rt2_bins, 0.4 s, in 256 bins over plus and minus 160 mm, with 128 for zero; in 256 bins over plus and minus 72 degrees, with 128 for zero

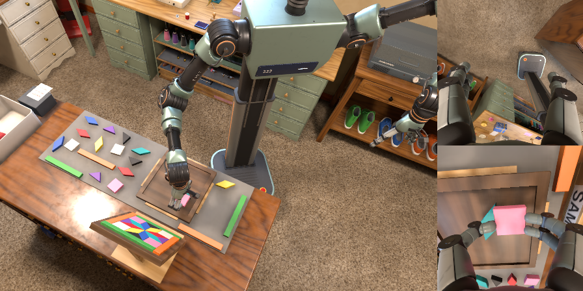R 415 -434 957, 0 0 -100, 81 -59 0, 42, tips 0 -30 130, 12 29 131, -12 29 131. L 412 362 1226, 0 0 -100, 0 -100 0, 126, tips 0 75 145, 12 -74 147, -12 -74 147. Base. Camera 877 -421 2084, -52 14 -84, 16 98 6

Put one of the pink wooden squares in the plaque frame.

0 129 130 128 128 128 128 200 128 128 128 128 128 128 128 128 128 128 128 128 128 128 128 0 128 128 128 128 128 128 128 128 128 128 128 128
